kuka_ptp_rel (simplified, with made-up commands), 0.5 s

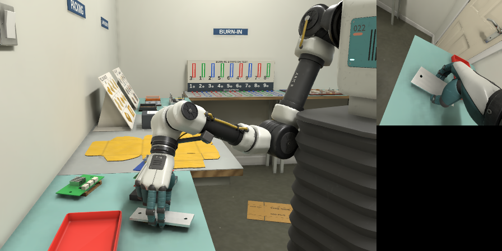R joints 21 0 94 28 -87 -46, 515 -141 823, 2 2 -100, 63 78 3, 47, tips 15 14 125, 24 76 125, 6 76 125, -10 43 55, -22 42 51. Torso joints 364. Base. Camera 757 500 1190, -42 -88 -22, -90 43 0

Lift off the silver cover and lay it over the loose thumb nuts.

GRIP(69.5)
SET_thumb({thumb_x -1.8, thumb_y -26.2, thumb_z 2.6})
SET_index({index_x 0.7, index_y 20.5, index_z 1.5})
SET_middle({middle_x 0.4, middle_y 20.6, middle_z 2.1})
SET_ring({ring_x 0.2, ring_y -2.4, ring_z 4.3})
SET_little({little_x -0.5, little_y -1.4, little_z 3.5})
